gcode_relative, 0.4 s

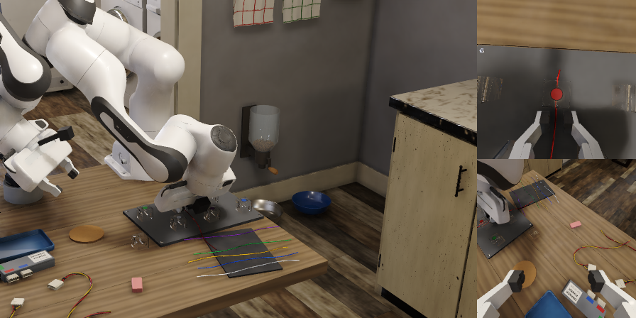R 345 -66 1072, 61 47 -64, 62 -79 1, 80. L 350 267 914, -54 4 -84, 7 100 0, 16. Camera 1770 -832 1823, -68 61 -40, 65 76 4

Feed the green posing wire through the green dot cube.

T2 G91 G1 X12.7 Y4.2 Z18.6 A0.1 B0.7 C-6.2 S16.2
